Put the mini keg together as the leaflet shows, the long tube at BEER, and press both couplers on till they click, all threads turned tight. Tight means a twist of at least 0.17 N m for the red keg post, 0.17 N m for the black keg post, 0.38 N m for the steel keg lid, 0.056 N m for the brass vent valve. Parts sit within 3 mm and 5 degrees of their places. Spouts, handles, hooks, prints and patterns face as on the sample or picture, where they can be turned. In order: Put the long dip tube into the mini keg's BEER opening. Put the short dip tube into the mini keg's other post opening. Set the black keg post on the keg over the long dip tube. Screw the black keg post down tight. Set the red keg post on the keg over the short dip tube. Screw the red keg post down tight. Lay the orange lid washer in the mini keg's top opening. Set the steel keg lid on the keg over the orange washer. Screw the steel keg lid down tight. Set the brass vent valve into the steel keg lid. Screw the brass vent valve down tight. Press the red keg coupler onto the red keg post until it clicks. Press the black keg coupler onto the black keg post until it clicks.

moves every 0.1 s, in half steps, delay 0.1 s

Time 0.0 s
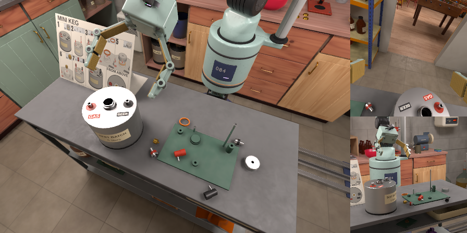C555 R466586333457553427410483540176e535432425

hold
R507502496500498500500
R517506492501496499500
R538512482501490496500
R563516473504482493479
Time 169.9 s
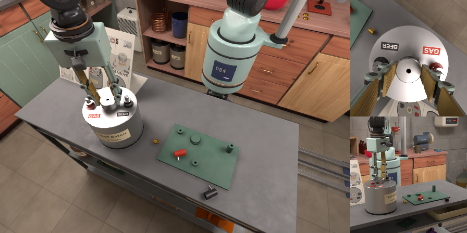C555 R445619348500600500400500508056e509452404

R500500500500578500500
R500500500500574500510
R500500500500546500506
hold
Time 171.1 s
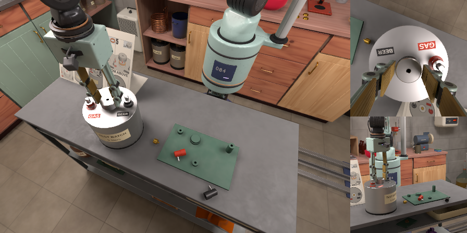C555 R444619349500600500400500503062e509452404

R500500500500422500500
R500500500500422500500
R500500500500420500500
R500500500500420500500
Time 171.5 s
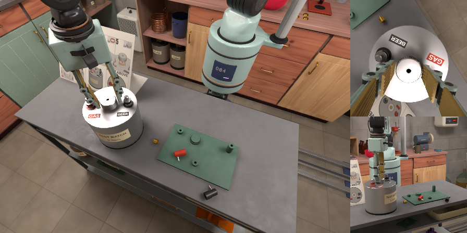C555 R444619349500600500412500453062e509452404

R500500500500422500500
R500500500500422500500
R500500500500422500500
R500500500500422500500
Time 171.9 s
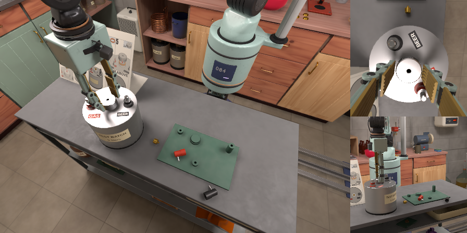C555 R445619349500600500461500408062e509452404

R500500500500422500500
R500500500500422500500
R500500500500420500500
R500500500500420500500
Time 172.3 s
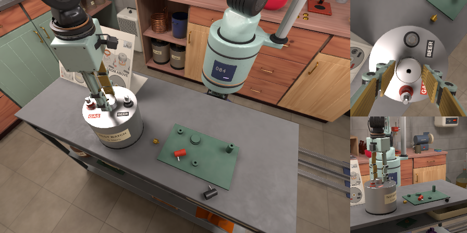C555 R445619348500600500513500401062e509452404

R500500500500422500500
R500500500500422500500
R500500500500422500500
R500500500500422500500
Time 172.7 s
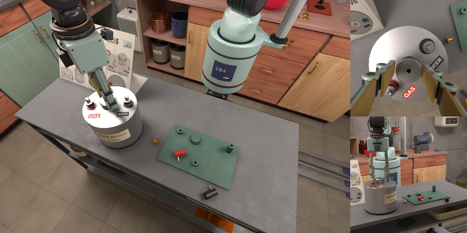C555 R445619348500600500573500431062e509452404

R500500500500420500500
R500500500500420500500
R500500500500422500500
R500500500500422500500
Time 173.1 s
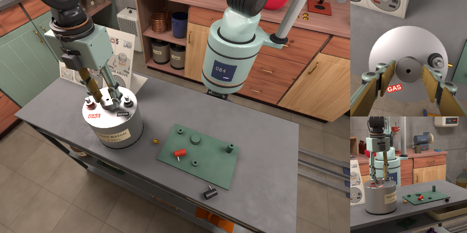C555 R445619348500600500599500485062e509452404

R500500500500422500500
R500500500500422500500
R500500500500422500500
R500500500500422500500
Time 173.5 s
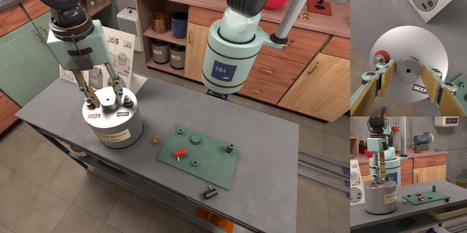C555 R445619348500600500593500537062e509452404

R500500500500422500500
R500500500500420500500
R500500500499420501500
R500500500499422501500
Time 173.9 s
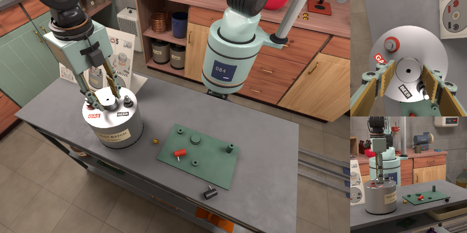C555 R445619348500600500549500587062e509452404

R501500501500422500500
R500500500500422500500
R500500500500422500500
R500500500500422500500
